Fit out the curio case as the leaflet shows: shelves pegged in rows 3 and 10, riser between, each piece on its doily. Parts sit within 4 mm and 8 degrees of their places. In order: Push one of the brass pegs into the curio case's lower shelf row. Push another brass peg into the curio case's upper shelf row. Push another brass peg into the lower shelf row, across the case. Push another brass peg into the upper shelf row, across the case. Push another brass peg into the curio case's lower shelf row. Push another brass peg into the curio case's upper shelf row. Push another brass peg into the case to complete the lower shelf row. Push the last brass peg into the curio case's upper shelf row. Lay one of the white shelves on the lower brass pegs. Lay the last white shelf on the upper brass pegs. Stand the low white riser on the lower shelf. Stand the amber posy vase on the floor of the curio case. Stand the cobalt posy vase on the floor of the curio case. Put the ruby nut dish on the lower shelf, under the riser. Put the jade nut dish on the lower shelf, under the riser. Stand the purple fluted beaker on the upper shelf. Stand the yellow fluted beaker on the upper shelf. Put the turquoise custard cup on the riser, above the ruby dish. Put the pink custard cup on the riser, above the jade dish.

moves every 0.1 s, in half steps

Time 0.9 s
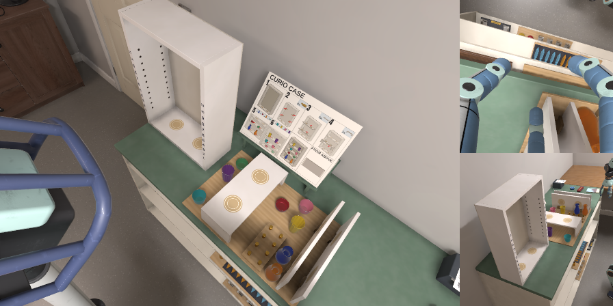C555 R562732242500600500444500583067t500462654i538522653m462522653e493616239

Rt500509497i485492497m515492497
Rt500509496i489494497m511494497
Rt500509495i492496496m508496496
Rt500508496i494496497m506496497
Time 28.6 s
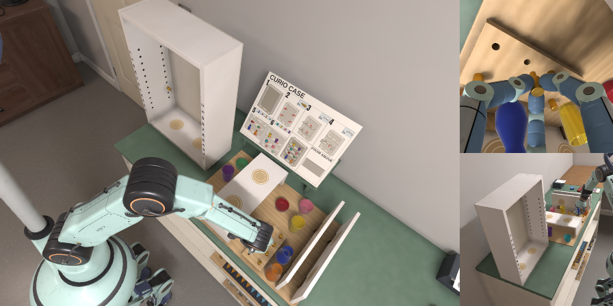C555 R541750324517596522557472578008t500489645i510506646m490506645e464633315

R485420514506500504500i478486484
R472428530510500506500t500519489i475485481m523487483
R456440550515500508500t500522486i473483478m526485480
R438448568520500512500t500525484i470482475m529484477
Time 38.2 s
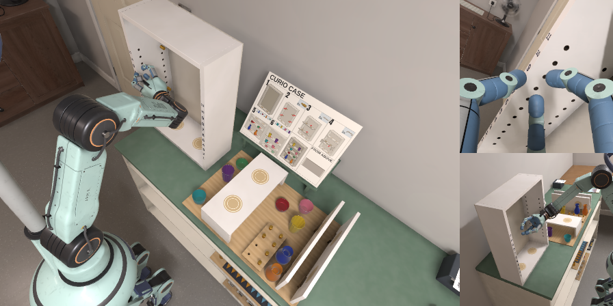C555 R424677455442503582582498558025t500479647i517510646m482510647e427621347

R522522406487496480500
R549528408485496474500
R566532410483494471500
R575534410479494468500
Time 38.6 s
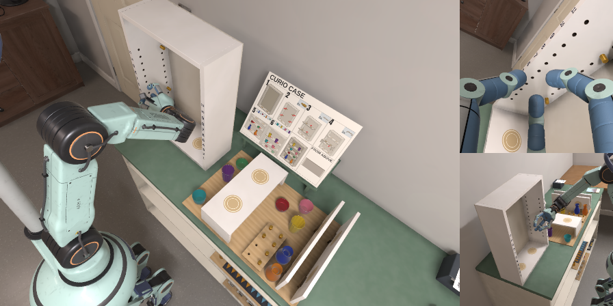C555 R436684434443523579579489561025t500479647i517510646m482510647e425616336

R579534408479494468500
R575532410479496468500
R577534409477496469500
R575534410477496469500
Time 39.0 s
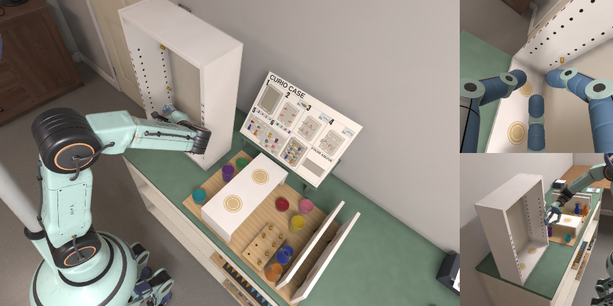C555 R451690417448544573574481564025t500480647i517510646m482510647e425614329

R575536410477496469500
R576534412476496470500
R576534412475494472500
R575534410475494472500
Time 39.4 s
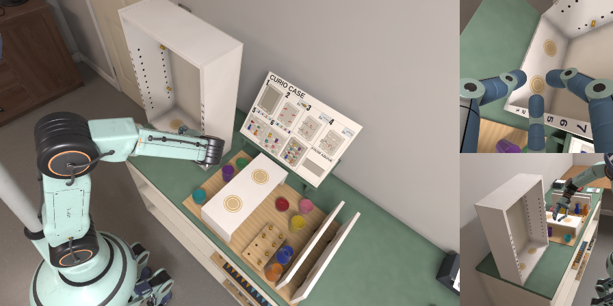C555 R469699394458568561566477571025t500480647i517510646m482510647e426613326

R575534410476496470500
R577536409474496471500
R578536411473494473500
R578536411473494473500
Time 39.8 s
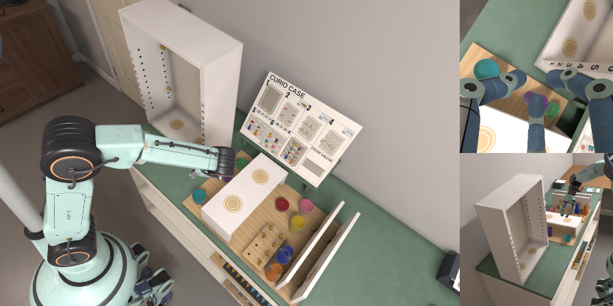C555 R486707375472584546558477578025t500480647i517510646m482510647e429614324

R578534411473494473500
R575536410473494473500
R577536409471494474500
R575534410472494476500
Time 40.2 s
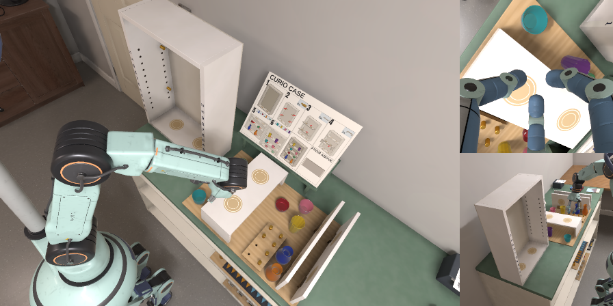C555 R503715355486595528551482584025t500480647i517510646m482510647e434616323

R575534410470494477500
R575536410470492477500
R578536411471492479500
R578538411469492480500
